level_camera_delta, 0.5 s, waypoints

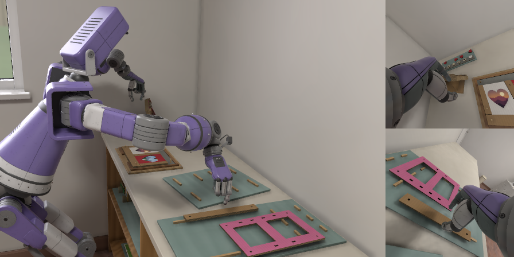R 120 580 1159, 0 100 0, 36 0 -93, 26, tips 15 18 124, 15 75 125, 6 43 74, -10 40 66. L -258 408 1839, 0 100 0, -76 0 -65, 20, tips 15 -22 124, 15 -72 125, 7 -44 74, -10 -40 66. Base. Camera 661, 1 29 96, 100 -4 0

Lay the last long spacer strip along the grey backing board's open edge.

R503505496500501500501t500500500i500500500m500500501r500500500 L500500500500500500499t500500500i500500500m500500500r500500499 B500500500
